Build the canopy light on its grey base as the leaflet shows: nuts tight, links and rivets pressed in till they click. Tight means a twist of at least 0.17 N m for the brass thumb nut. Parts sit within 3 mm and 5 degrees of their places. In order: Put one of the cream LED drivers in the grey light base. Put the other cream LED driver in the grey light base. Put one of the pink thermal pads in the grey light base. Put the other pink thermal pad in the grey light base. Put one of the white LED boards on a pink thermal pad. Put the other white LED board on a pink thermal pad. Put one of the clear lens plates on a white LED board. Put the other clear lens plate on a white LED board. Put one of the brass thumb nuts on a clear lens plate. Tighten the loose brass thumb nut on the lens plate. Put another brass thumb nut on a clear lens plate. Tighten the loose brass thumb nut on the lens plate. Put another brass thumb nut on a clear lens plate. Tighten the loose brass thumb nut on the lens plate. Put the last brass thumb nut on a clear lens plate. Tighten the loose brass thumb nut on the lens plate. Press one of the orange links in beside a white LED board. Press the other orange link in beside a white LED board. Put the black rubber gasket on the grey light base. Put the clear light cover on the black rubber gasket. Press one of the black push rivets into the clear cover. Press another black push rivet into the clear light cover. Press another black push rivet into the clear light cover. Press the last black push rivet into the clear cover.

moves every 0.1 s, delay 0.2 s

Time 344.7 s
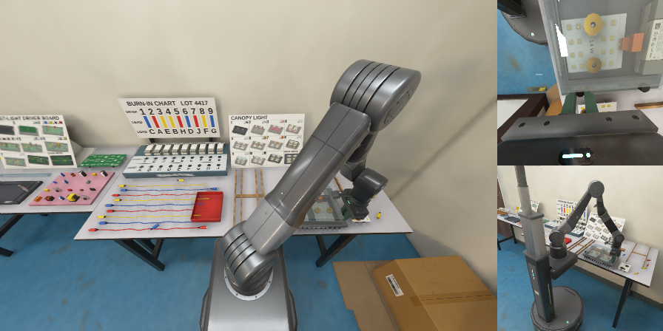C546 R604667337500600500500500600014e556530323 E500545

R499498499
R499497499500500500500
hold
hold
R499498499
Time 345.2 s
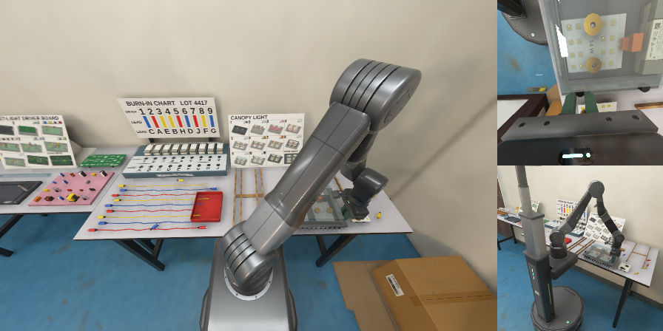C546 R603666336500600500500500600014e555530323 E500545

R499499499500500500514
hold
hold
hold
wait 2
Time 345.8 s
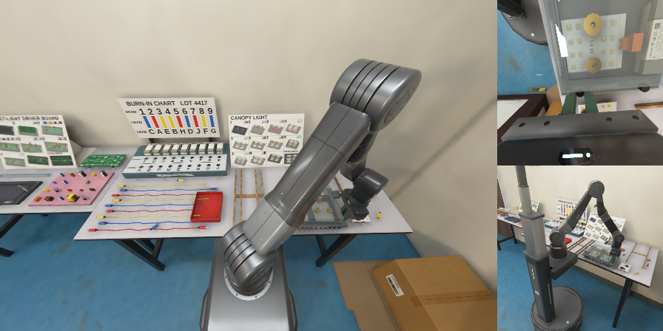C546 R603666336500600500500500600028e555530323 E500545

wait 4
R499500501
hold
hold
hold
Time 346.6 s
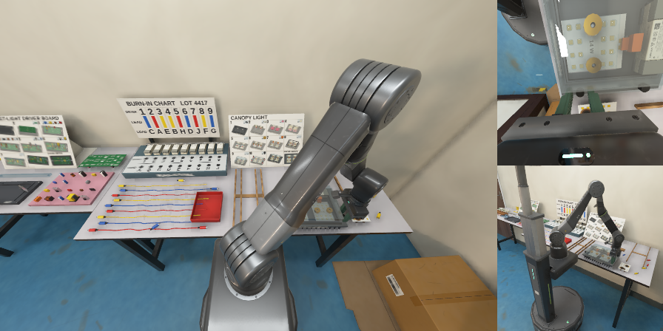C546 R603666337500600500500500600028e555530323 E500545

R499489499
R499478499500500500508
R499467500
R499460500500500500531
R499456499
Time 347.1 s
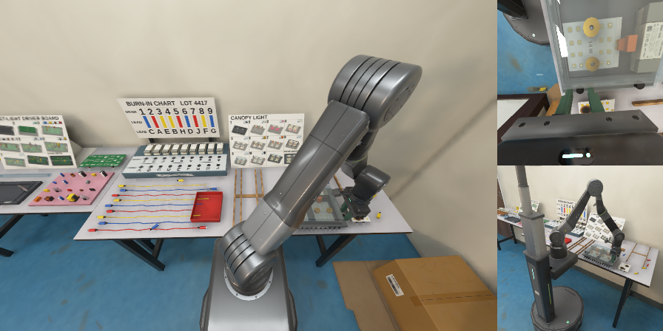C546 R603660336499600500500500600028e550525319 E500545

R499456499500500500540
R500464500500500500525
R499475500
R499488500
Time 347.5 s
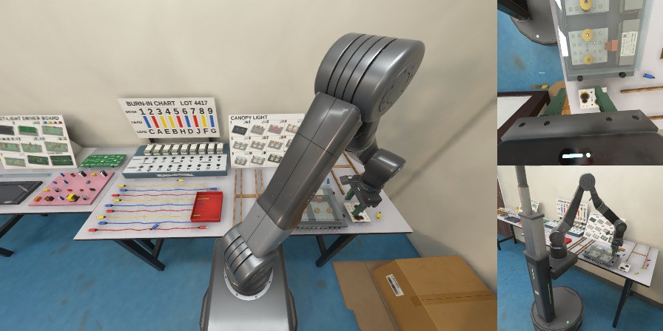C546 R604639337500600501500499600070e540518312 E500545

R499496500
hold
hold
hold
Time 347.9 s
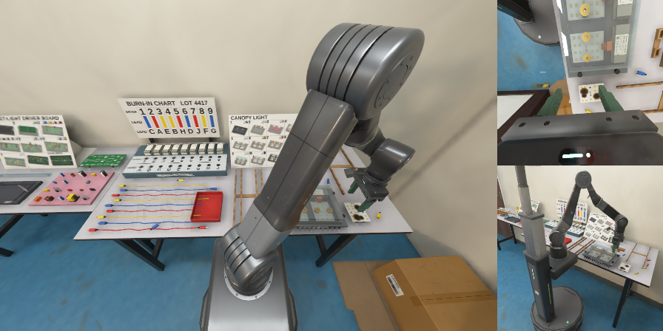C546 R603636337500600500500500600070e538517311 E500545

hold
hold
hold
hold
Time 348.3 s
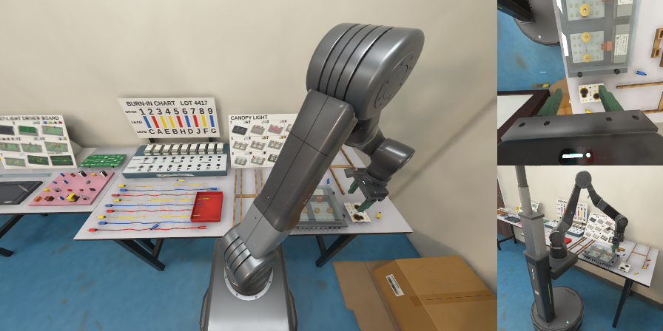C546 R603636337500600500500500600070e538517311 E500545

hold
hold
hold
hold
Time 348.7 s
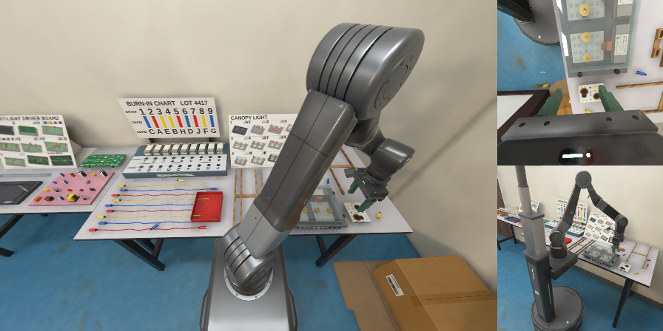C546 R603636337500600500500500600070e538517311 E500545

done
